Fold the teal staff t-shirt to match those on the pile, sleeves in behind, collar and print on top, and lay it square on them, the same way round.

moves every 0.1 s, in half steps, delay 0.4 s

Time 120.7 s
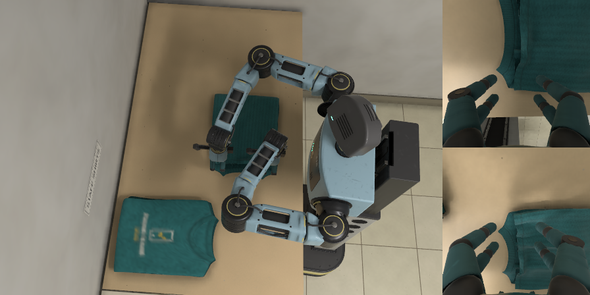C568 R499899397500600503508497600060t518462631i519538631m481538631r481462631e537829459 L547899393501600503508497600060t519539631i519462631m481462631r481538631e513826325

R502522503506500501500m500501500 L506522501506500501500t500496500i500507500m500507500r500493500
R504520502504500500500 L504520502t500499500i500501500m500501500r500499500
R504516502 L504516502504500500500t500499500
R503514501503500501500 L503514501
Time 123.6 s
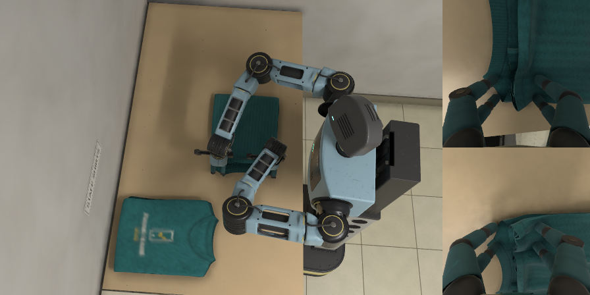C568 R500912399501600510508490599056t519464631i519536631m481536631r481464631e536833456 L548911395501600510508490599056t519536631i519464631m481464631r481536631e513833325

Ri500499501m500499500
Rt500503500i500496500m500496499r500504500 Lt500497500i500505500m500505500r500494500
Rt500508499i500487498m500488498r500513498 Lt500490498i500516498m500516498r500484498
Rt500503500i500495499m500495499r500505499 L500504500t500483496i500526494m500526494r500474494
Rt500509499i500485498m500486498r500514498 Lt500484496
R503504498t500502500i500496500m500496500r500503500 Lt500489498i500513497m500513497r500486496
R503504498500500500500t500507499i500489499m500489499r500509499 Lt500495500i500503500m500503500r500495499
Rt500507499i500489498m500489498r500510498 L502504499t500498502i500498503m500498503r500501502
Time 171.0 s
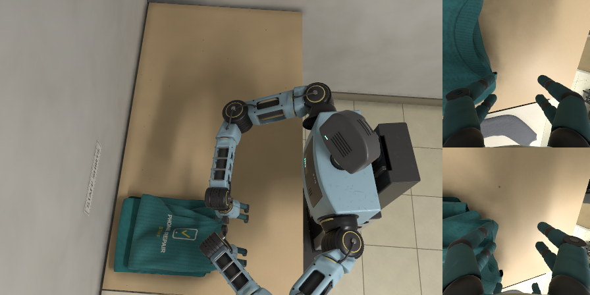C568 R514894340528596498596472492068t519458631i519541631m481542631r481457630e517847416 L511894302528596498596472492067t518542631i519458631m481458631r481542631e542813251

R511472503 L513472501
hold
hold
hold
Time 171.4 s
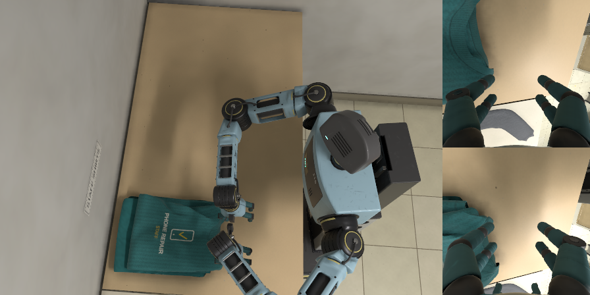C568 R517887340522597498597478492068t519458631i519541631m481542631r481458631e516844416 L514887302523597498597477492067t518542631i519458631m481458631r481542631e547810248

hold
hold
R499486503500498504500t500499500i500502500m500502500r500498500 L499486503500500504500t500502500i500498500m500498500r500502500
R496474505501498509500t500497500i500504500m500504500r500497500e494476501 L495474503501500509500t500504500i500496500m500497500r500503500
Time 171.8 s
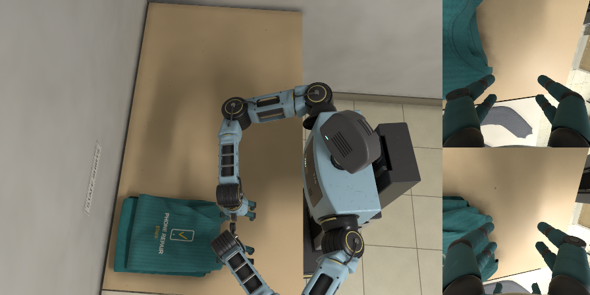C568 R518885340521598498597479492068t519458631i519541631m481542631r481458631e515843416 L515884302521598498597479492067t518542631i519458631m481458631r481542631e550808247

R491462508500500512500r500497500e490464504 L489462502501498513500m500497500r500503500
R487458510501500513500t500496500i500505500m500505500r500495500e490456506 L485458502501498513500t500504500i500495500m500495500r500505500
R481452512501500513500e491454508 L480454503500500514500
R477450512501500516500t500495500i500505500m500505500r500495500e492448510 L476450503501500516500t500505500i500495500m500495500r500505500
R471448514502500518500e494448509 L472448504502500518500
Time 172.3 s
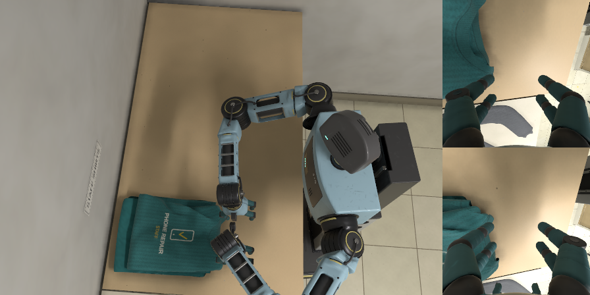C568 R517883340519598499598481493070t519457631i519543631m481543631r481457631e515841416 L514883302519598498598481492070t518543631i519457631m481457631r481543631e550808246

R466446514503500520500t500495500i500506500m500505500r500495500e495444508 L467446504503500520500t500505500i500495500m500495500r500505500
R462448514501500521500i500504500m500504500r500496500e497450507 L461448505501500521500i500496500m500496500r500504500
R457450515501500521500t500495500i500505500m500505500r500494500 L455450504501500521500t500505500i500495500m500494500r500506500
R451452516501500521500m500504500 L451452505500500523500i500496500
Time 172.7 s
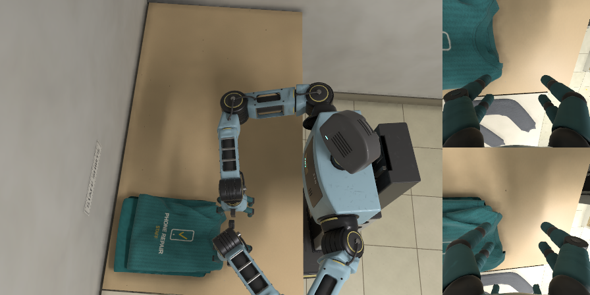C568 R514876342511599499599489493077t519453631i519547631m481547631r481453631e513833418 L511876302512599499599488493078t518547631i519453631m481453631r481547631e553805245

R445452518502500522500t500495500i500505500m500505500r500495500 L445452506500500523500t500505500i500495500m500495500r500505500
R439454519502500522500 L438456506502500522500
R432456519502500522500t500496500i500505500m500505500r500495500 L432458505502500522500t500504500i500495500m500495500r500505500
R427460519502500522500 L425460504502500522500
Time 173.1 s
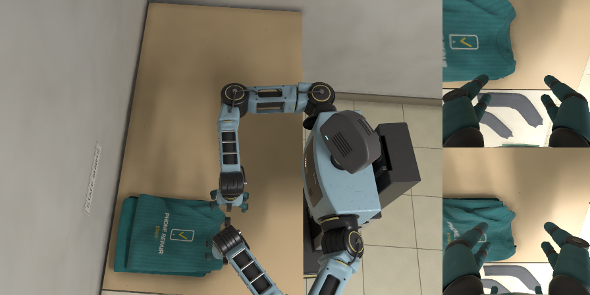C568 R506866344498600500600502493089t519447632i519552631m481552631r481448631e513824420 L503866303498600500600502493089t518553631i519448631m481448631r481552631e554803245

R423462520500500523500t500496500i500504500m500505500r500496500 L422462507500500523500t501504500i500496500m500496500r500504500
R420466519500500523500m500503500 L419464506499500522500i500497500m500497500e474486526
R417468519501500521500t500496500i500504500m500504500r500496500 L416468505501500521500t500504500i500496500m500496500r500503500e473484529
R417472519501500521500 L416470505501500521500
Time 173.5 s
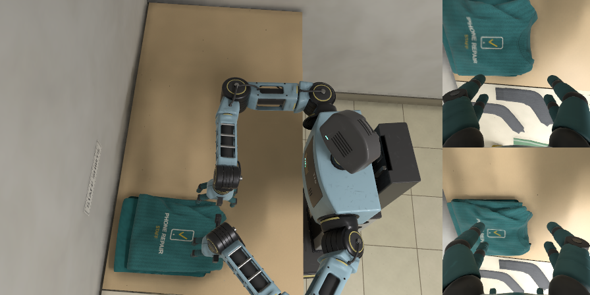C568 R495857347485599501599515493099t519442632i519557631m481557631r481443631e513818421 L491858303485599502599515493099t518558631i519443631m481443631r481557631e553801247

R419476518500500519500t500497500i500503500m500503500r500497500 L418474504501500521500t500503500i500497500m500497500r500503500
R423480517502500518500 L423480505500500519500
R428482517501500516500t500498500i500502500m500502500r500498500 L428482505501500516500t500502500i500498500m500498500r500503500
R436486514500500514500 L435486505500500514500
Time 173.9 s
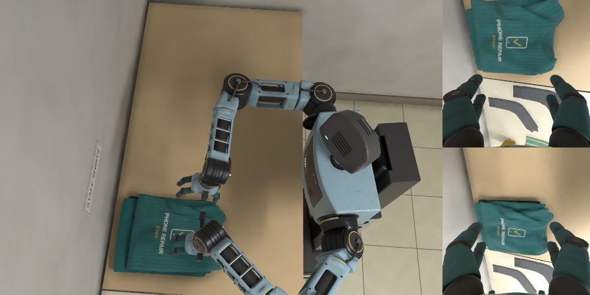C568 R480851350472596502596528493108t519438631i519562631m481562631r481438631e513814422 L476851304473596502596527493108t519562631i519438631m481438631r481562631e548798252

R446490512500500512500 L444488504501500513500
R465492508501500509500 L464494503
R486496504
hold
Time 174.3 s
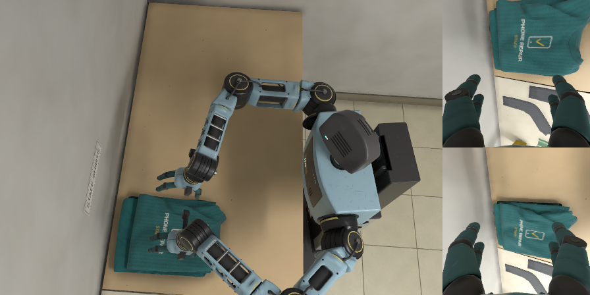C568 R465847353463593503593537494112t519434631i519565631m481565631r481435631e514812421 L461847305463593503593537493112t519566631i519435631m481435631r481565631e543797257

hold
hold
R501508502e499510498 L501508502e498506504
R501524502e499526498 L501522502e498522504
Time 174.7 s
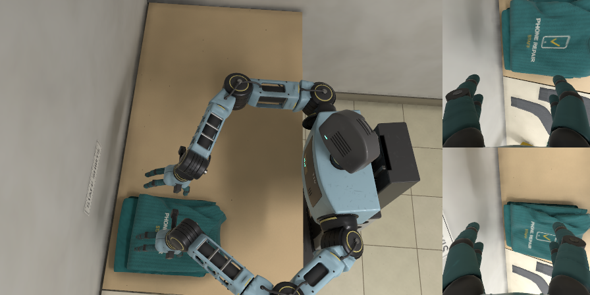C568 R457846355458591503591542494112t519434631i519566631m481566631r481434631e514811420 L453846305458591503591542494112t518566631i519434631m481434631r481566631e540798260

R501542502e500542500 L503540501e499538503
R502556503e500554500 L503556501e498552501
R504560502e500556500 L503560501e498556501
R504556502e500556500 L502556503e497556502
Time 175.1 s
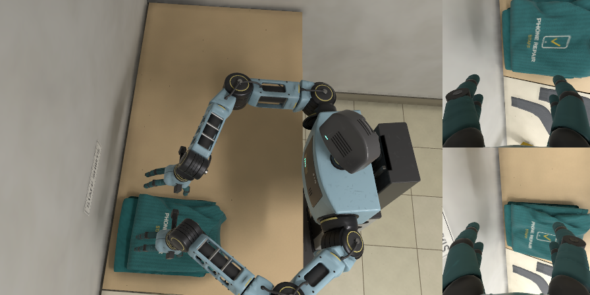C568 R457846355458591503590542494112t519434631i519566631m481566631r481434631e514811421 L453846305458591503590542494112t518566631i519434631m481434631r481566631e540798260

R503550501e499554498 L504550502e497554502
R501548502e499552498 L504548502e497552502
R503548501e499550498 L503546501e497550502
R504542502e501546497 L501542502e498546504
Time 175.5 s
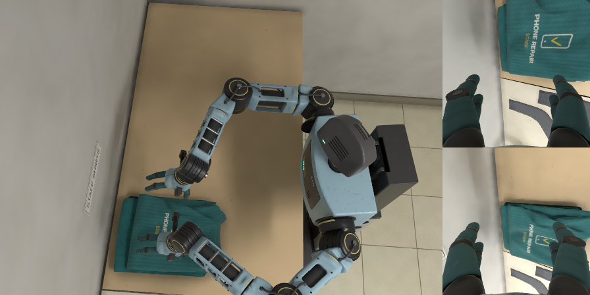C568 R457855355458591503590542494112t519434631i519566631m481566631r481434631e514820421 L453855305458591503590542494112t518566631i519434631m481434631r481566631e540806260

R504528502e501538497 L501528502e499540506
hold
hold
hold
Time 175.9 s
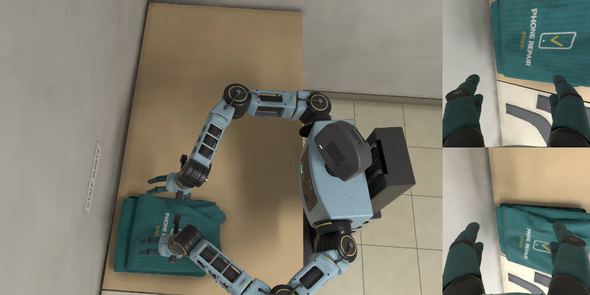C568 R457865355458591503590542494112t519434631i519566631m481566631r481434631e514829421 L454865305458591503590542494112t518566631i519434631m481434631r481566631e540815259

R501500502
hold
hold
R498502501504496502500t500502500i500497501m500497501r500503501 L501502502504496502500t500498500i500504501m500503501r500496501
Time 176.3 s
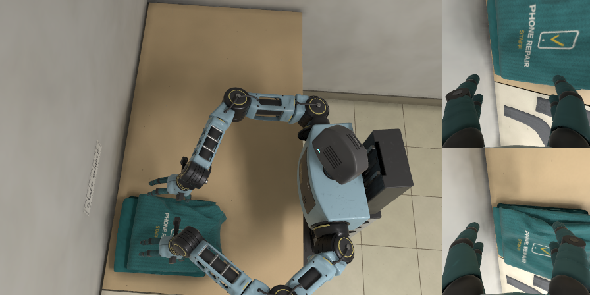C568 R457868355458591503590542494112t519434631i519566631m481566631r481434631e514834421 L453868305458591503590542494112t518566631i519434631m481434631r481566631e540820260

R497504499507490503500t500507502i500490503m500490503r500510503 L498504501507490503500t500493502i500510503m500510503r500490503
R494506499512486504500t500504501i500495502m500494502r500506502 L496506500512486504500t500496501i500506502m500506502r500494502
R493506500512484504500t500510503i500485504m500484504r500516504 L493508500512484504500t500490503i500515504m500516504r500485504
R492508498515484505500t500500499i500501499m500501499r500499499 L490508499515484505500t500499500i500502500m500501500r500499500
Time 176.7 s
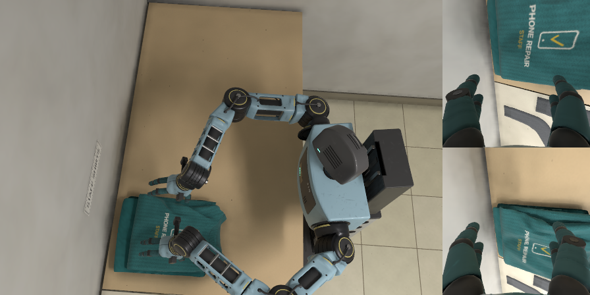C568 R457868355458591503590542494112t519434631i519566631m481566631r481434631e514834420 L453868305458591503590542494112t518566631i519434631m481434631r481566631e540820260

R492508498515482505500t500507501i500489502m500489502r500511502 L490508499515482505500t500491502i500515502m500514502r500486502
R491510496516480507500t500497497i500506496m500505496r500494496 L490508499518480506500t500502497i500495496m500495496r500505496
R489510497518478506500t500500498i500504497m500503497r500497497 L490510499519478507500i500495497
R487512499519478507500t500499498i500505497m500505497r500495497 L488512500519478507500t500503497i500494496m500494496r500506496
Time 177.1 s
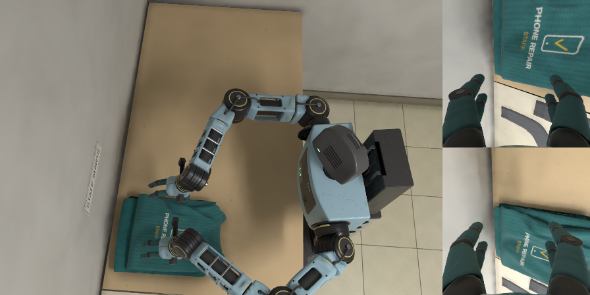C568 R456869354456589506590544503102t519440633i519558634m481558634r481442634e514833419 L452869305456589506590544503102t518560633i519442634m481442634r481558634e540821259

R487512499520476506500t500503499i500500498m500499498r500501498 L488512500519476507500t500498499i500500498m500500498r500500498
R487512499521476508500t500505499i500497499m500497499r500503499 L488512500520476506500t500495500i500503500m500504500r500496500
R487512499521474508500t500505500i500496500m500496500r500504500 L488512500523474507500t500495500i500505500m500505500r500495500
R486512497521474508500t500506500i500495500m500495500r500505500 L486512500524474508500t500495500i500505500m500506500r500495500
